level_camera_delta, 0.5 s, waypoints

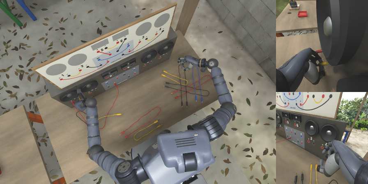R 306 1150 540, -57 81 -14, -62 -31 72, 11, tips 17 29 106, 18 65 108, 6 43 74, -10 40 66, -22 40 59. L -429 1239 309, -16 82 55, 82 -20 54, 0, tips 15 -38 105, 18 -58 108, 7 -46 62, -11 -43 56, -22 -42 51. Base. Camera 1355, 0 96 29, 100 0 0

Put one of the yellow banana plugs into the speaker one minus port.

R498501502500500500501t500500501i499500500m500500500r500500500l500500500 L500500501500503500500t501497498i501505498m500500500r500500500l501500500 B500500500
